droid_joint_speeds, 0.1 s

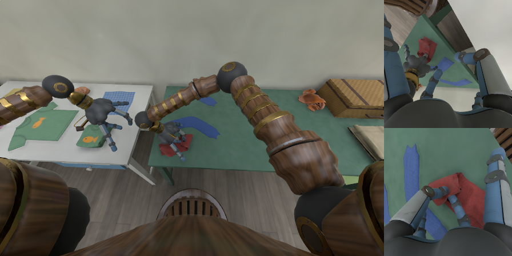R joints -8 88 -116 96 90 -99 7, 485 67 842, 7 -57 -82, -10 81 -57, 4, tips 0 -11 179, 124 0 174, -1 13 179, -116 0 176. L joints 90 88 -96 125 106 -71 -54, 497 367 988, 4 -43 -90, -8 90 -43, 51, tips 0 35 179, 146 0 157, 0 -35 179, -146 0 158. Torso joints 316. Base. Head 0 56. Camera 106 5 1548, 56 0 -83, 1 -100 0

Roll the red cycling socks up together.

[0.00, 0.00, 0.00, 0.00, 0.00, 0.00, 0.00, 1.00, 0.000, 0.000, 0.000, 0.000, 0.000, 0.000, 0.000, 0.000, 0.000, 0.000, 0.000, 0.000, 0.00, 0.00, 0.00, 0.00, 0.00, 0.00, 0.00, 0.74, 0.000, 0.000, 0.000, 0.000, 0.000, 0.000, 0.000, 0.000, 0.000, 0.000, 0.000, 0.000, 0.000, 0.000, 0.000, 0.00, 0.00, 0.00]
